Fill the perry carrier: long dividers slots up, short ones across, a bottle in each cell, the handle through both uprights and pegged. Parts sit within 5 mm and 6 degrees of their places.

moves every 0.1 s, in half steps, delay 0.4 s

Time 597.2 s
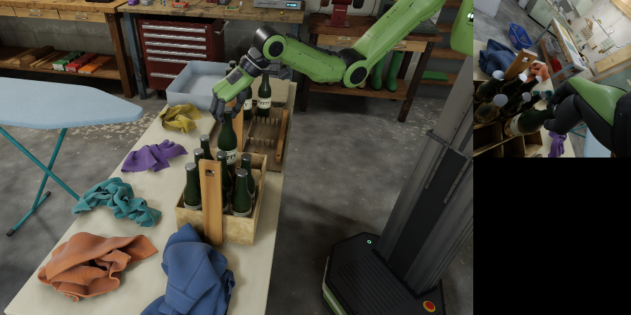C539 R493616441487597520415500447021t515528624i523564626m507564626r490544556e581594472

R501552501
R501558501
R503558500
R501548499
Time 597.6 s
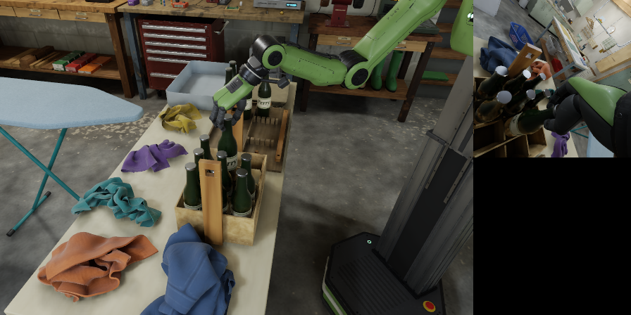C539 R493623441488597520415500447021t515528624i523564626m507564626r490544556e583595473

R501536499
R501524499
R503518500501498501500
R503510500
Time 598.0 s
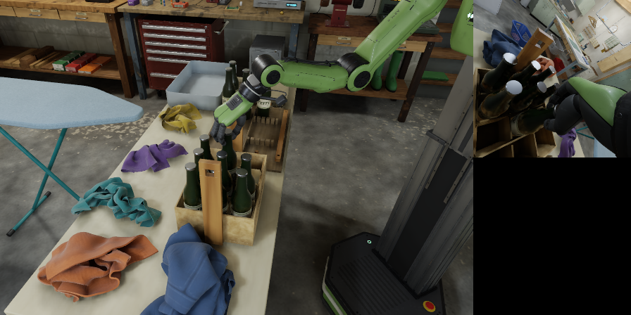C539 R493636441488597520416501446021t515528624i523564626m507564626r490544556e585597474

R503504500i499485495m498485493
hold
hold
R500502500t501515496i498493498m500492497
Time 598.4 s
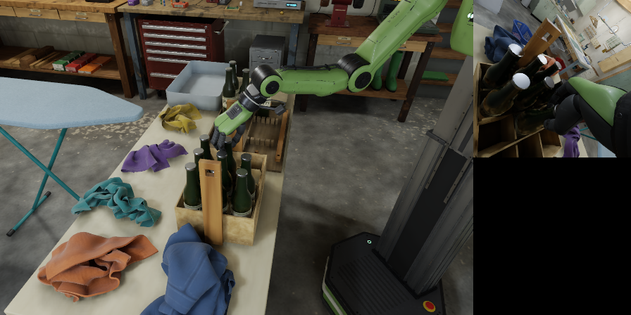C539 R493641441487597521416500446021t515528624i523564626m507564626r490544556e586598474

Rt501500500i499500500m501500500
Rt501498500i499502500m501502500
Rt501498500i499503500m501503500
Rt500497500i499504500m501504500
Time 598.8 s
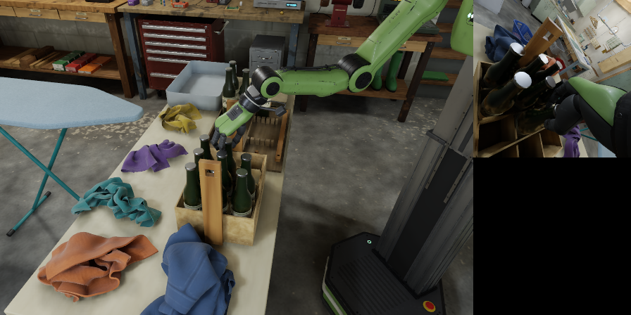C539 R493642441487597520416500445020t514528624i526563625m505563625r490544556e586598474

Rt500494500i500507500m500507500r500499502
Rt500496500r500499505
Rt501498500i500503500m500503500r500499505
Rr500499505
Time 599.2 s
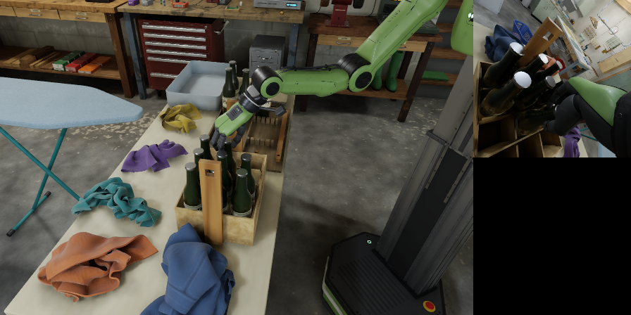C539 R493642441487597520416500445026t514525624i524566626m506566626r490544556e586598474

Rt501501500r500499505
R501492499t500498500i500503500m500503500r500498504
R501482499r500499503
R500470500500502500500
